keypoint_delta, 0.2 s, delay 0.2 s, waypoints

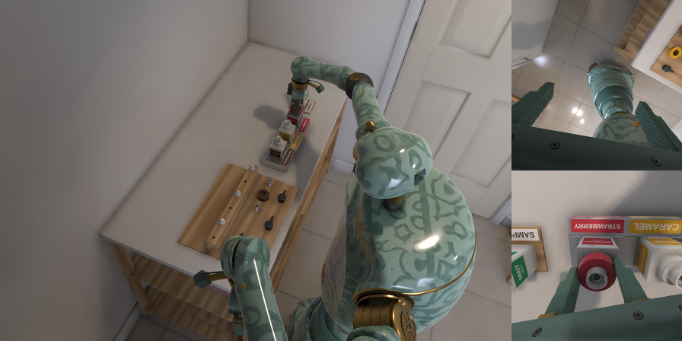R 203 1172 1295, -1 100 0, -16 0 -99, 46. L 2 884 348, 0 100 0, 15 0 99, 110. Base. Camera 1292, 2 77 63, 100 -3 0

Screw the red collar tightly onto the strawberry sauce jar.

R500500501503500519499500481 L500500500500501500500501500 B500500500
